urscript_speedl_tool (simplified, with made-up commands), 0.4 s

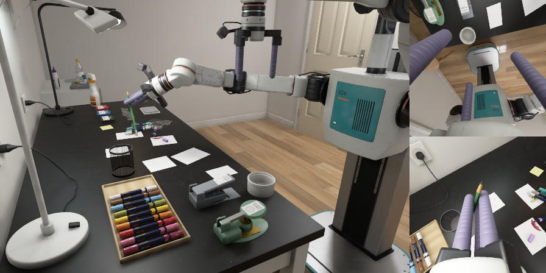R -286 248 991, -87 48 11, -23 -60 77, 14. L 134 116 809, 0 100 0, -44 0 90, 116. Camera 488, 0 36 93, 100 0 0

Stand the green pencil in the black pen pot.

right: speedl(in_tool([0.163, -0.071, 0.067, 0.05, 0.43, -0.56]), a=5)
right: rq_move(238)
left: speedl(in_tool([0.000, 0.000, 0.000, 0.00, 0.00, 0.00]), a=5)
left: rq_move(0)
